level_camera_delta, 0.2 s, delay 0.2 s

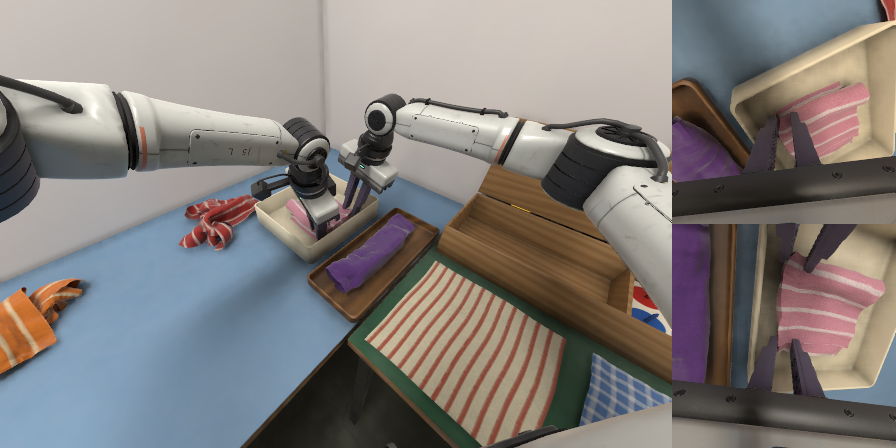R 41 398 507, -20 96 18, -69 -26 67, 20. L -43 398 423, 2 95 31, -51 -26 82, 20. Base. Head -15 42. Camera 439, 0 67 74, 100 0 0

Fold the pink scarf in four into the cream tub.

R502475504498500499500 L494475497500505501500 B500500500 E500500
